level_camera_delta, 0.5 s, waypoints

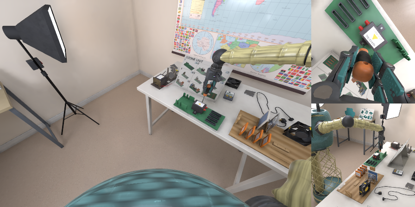R 374 523 662, 0 100 1, -99 0 16, 31. Camera 730, 0 72 70, 100 0 0

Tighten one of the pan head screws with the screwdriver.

R501511498502515499491
